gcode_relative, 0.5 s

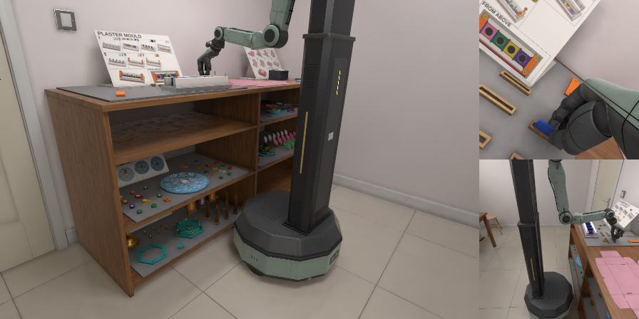R 620 41 933, 1 0 -100, 100 2 1, 1, tips 20 44 149, 31 64 150, 8 65 150, -13 48 80. Base. Camera -679 1173 1045, 62 -70 -35, -74 -67 2

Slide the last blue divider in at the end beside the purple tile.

G91 G1 X0.0 Y0.0 Z0.0 A0.0 B0.0 C0.0 S0.0
M100 (thumb) 0.4 6.1 -2.1
M100 (index) -0.5 -3.1 -0.7
M100 (middle) 0.1 -2.7 -0.3
M100 (ring) 0.0 -0.1 -5.3
